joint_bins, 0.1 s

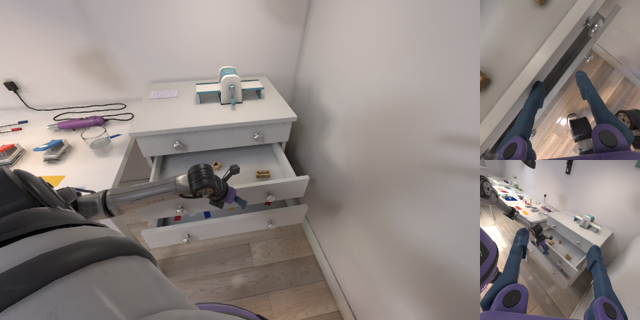R joints 44 31 -12 115 -72 74 -24, 437 -107 1114, 5 99 -15, 100 -6 -4, 100. L joints 0 50 -25 121 -149 66 50, 423 290 683, 48 -13 -87, 10 -98 19, 54. Torso joints 146. Camera 108 47 1242, 60 42 -68, 57 -82 0

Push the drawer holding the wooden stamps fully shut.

128 128 128 128 128 128 128 255 133 128 128 120 128 127 123 139 128
